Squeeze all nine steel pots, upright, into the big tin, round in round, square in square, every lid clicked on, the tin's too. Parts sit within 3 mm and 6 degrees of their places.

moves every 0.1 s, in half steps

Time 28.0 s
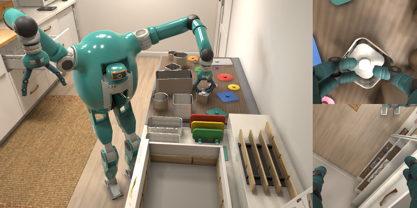C533 R387623472500600500582500557126t500425646i512574647m488574647e346575533 L563699583500600500401500488024t500521629i512480631m488480631e550617653

L500482500
L500486500
L500492498
hold
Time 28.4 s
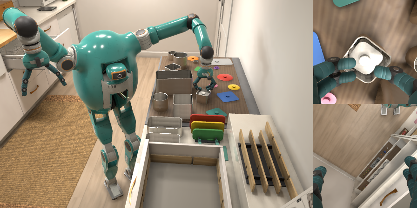C533 R387623472500600500582500557126t500425646i512574647m488574647e346575533 L564696583500600500401500488026t500522629i512479631m488479631e550616654

hold
hold
L507500520500498500500
L515500545
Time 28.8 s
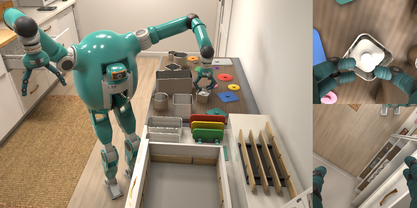C533 R387623472500600500582500557126t500425646i512574647m488574647e346575533 L565696586500600500401500487026t500522629i512479631m488479631e550616655

L524502570500496500500
L531502586500496500500
L534502596500496500500
L536502598500494500500
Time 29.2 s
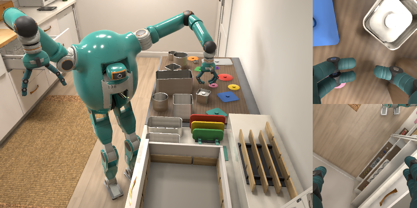C533 R387623472500600500582500557126t500425646i512574647m488574647e346575533 L571696605500600500401500484026t500522629i512479631m488479631e544615669

L536502600500494500500
L538502602502494500500
L538502600502494500500e465500550
L538502598e467504546
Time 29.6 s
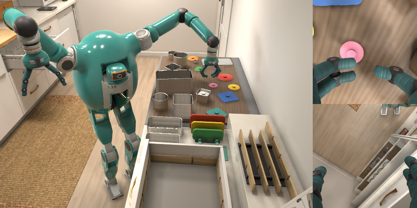C533 R387623472500600500582500557126t500425646i512574647m488574647e346575533 L580697627500600500402500480026t500522629i512479631m488479631e536614681

L536502598500496500500
L536502600500494500500
L536504602502494500500
L538502600502494498500
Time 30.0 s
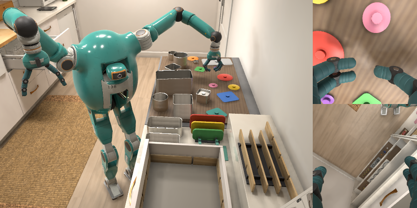C533 R387623472500600500582500557126t500425646i512574647m488574647e346575533 L588697649500600500403500476026t500522629i512479631m488479631e530614689

L536502600500494498500
L536502600500496500500
L536502600502496500500e498508506
L538502598502494500500e504510498
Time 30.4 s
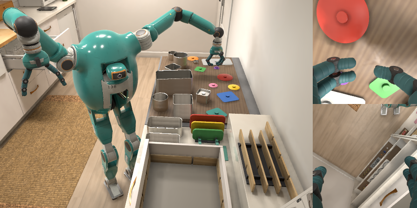C533 R387623472500600500582500557126t500425646i512574647m488574647e346575533 L596698671500600500404500472026t500522629i512479631m488479631e528614691

L536502596500494500500e510508493
L535502594502496500500e515510487
L528502576502496498500
L519502555
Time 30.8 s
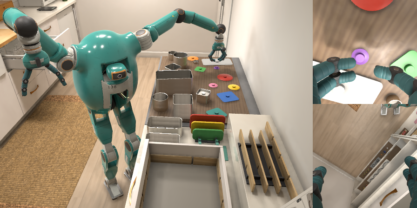C533 R387623472500600500582500557126t500425646i512574647m488574647e346575533 L603698690500600500405500469026t500522629i512479631m488479631e531616688

L510500531500498500500
hold
L502500500
hold
hold
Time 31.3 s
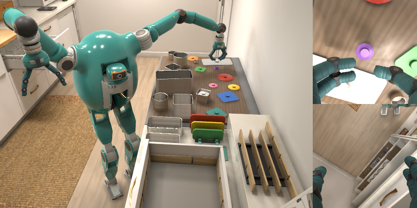C533 R387623472500600500582500557126t500425646i512574647m488574647e346575533 L604698692500600500405500468026t500522629i512479631m488479631e533617687

L502520496
L502540494
L504550494
L504552498
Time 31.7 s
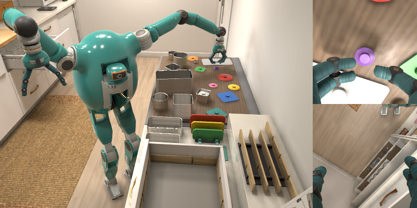C533 R387623472500600500582500557126t500425646i512574647m488574647e346575533 L604705691500600500405500468026t500522629i512479631m488479631e536618683

L502542498
L500528500
L500514500
hold
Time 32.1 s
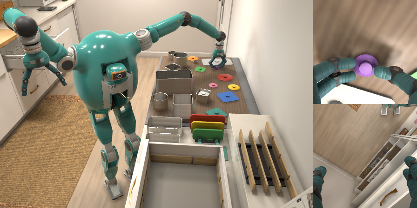C533 R387623472500600500582500557126t500425646i512574647m488574647e346575533 L605712691500600500405500468026t500522629i512479631m488479631e540619679

hold
hold
Lt500494500i500505500m500505500
hold
Lt500494500i500505500m500505500
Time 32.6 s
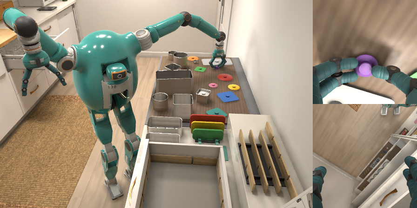C533 R387623472500600500582500557126t500425646i512574647m488574647e346575533 L605712691500600500405500468018t500517629i512483631m488483631e540619679

Li500505500m500505500
Lt500498500i500505500m500505500
Lt500498500i500505500m500505500
Lt500501500i500501500m500501499
Lt500498497i500503498m500503497
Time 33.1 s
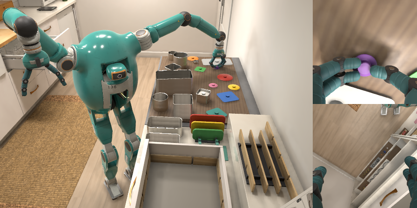C533 R387623472500600500582500557126t500425646i512574647m488574647e346575533 L605712691500600500405500468013t500516630i512486631m488486632e540619679

Lt500494495i500505496m500506495
Lt500491495i500507496m500508496
Lt500491495m500507497
Lt500490495m500508497
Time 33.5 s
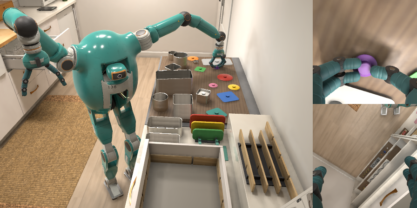C533 R387623472500600500582500557126t500425646i512574647m488574647e346575533 L605712691500600500405500468013t500516629i512487630m488486631e540619679

hold
Li500508496
hold
L500490498
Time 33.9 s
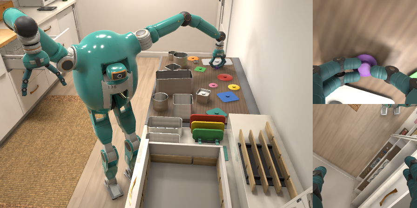C533 R387623472500600500582500557126t500425646i512574647m488574647e346575533 L605712691500600500405500468013t500516629i512486631m488486631e540619679

L500472494
L501462482
L502464464500502500500e487488513
L506472438
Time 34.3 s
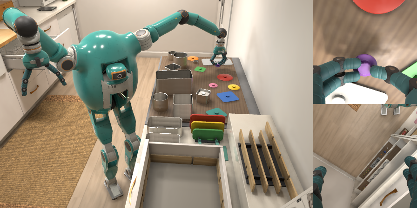C533 R387623472500600500582500557126t500425646i512574647m488574647e346575533 L605704685500600500405500469013t500516629i512486631m488486631e536617683

L507480414500502500500
L508482398500504500500
L508484392
L506484390500502500500
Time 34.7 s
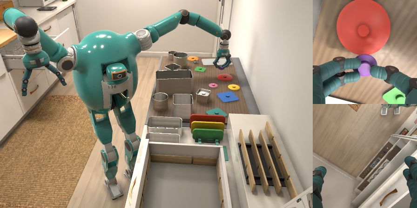C533 R387623472500600500582500557126t500425646i512574647m488574647e346575533 L607700663500600500404500471013t500516629i512486631m488486631e538616680

L506484392498504500500
L508484392498504500500
L508484392
L508484392500502500500
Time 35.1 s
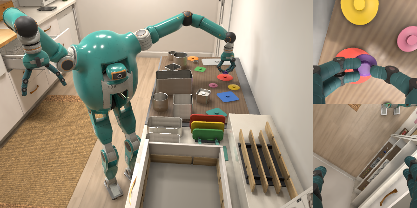C533 R387623472500600500582500557126t500425646i512574647m488574647e346575533 L608697639500600500404500473013t500516629i512486631m488486631e543617672

L508484392500504500500
L508484394500504500500
L508484398500504500500e526500435
L507486408e520498435
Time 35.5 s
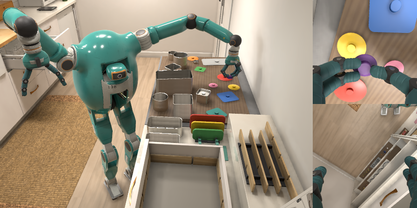C533 R387623472500600500582500557126t500425646i512574647m488574647e346575533 L610693616500600500403500476013t500516629i512486631m488486631e549618659

L504490428
L503496456500502500500
L503496480
hold
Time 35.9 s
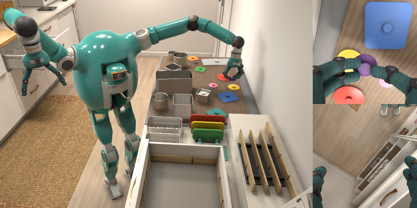C533 R387623472500600500582500557126t500425646i512574647m488574647e346575533 L610692608500600500403500477013t500516629i512486631m488486631e551618651

hold
hold
B500500503
B501499511
B502497523
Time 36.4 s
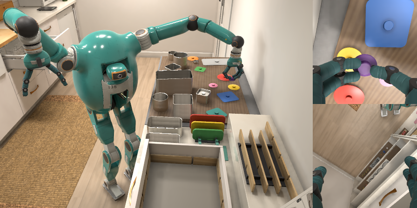C533 R389623471500600500582500558126t500425646i512574647m488574647e347575532 L610692611500600500403500475013t500516629i512486631m488486631e550618652

B503496535
B503495546
B504494556
B505494564
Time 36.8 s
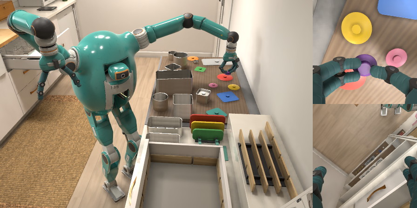C533 R407623466500600500573500568126t500425646i512574647m488574647e357575520 L608692634500600500407500463013t500516629i512486631m488486631e543618667

B506493570
B506493573
B506493575
B506492575
